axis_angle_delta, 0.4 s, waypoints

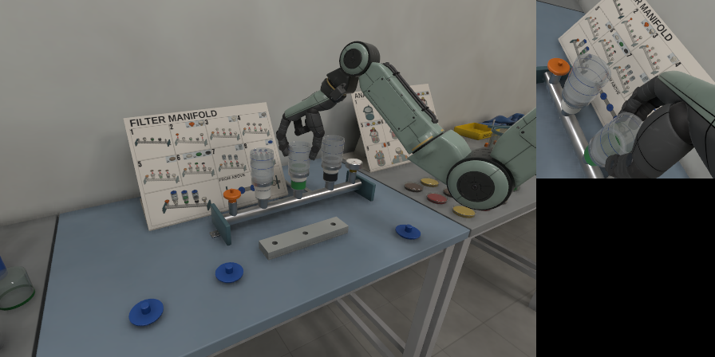R 675 -43 184, 1 0 -100, 99 11 1, 51, tips 20 20 149, 31 90 150, 8 90 149, -14 52 67. Camera 293 628 473, 53 -73 -43, -81 -58 0

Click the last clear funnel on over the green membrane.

position: -0.1 0.0 0.0; rotation: 0.02 0.96 0.27 0.3; gripper: 5.4; thumb: -0.1 -0.2 0.0; index: 0.0 0.2 0.0; middle: 0.0 0.2 0.0; ring: 0.0 -0.1 0.1
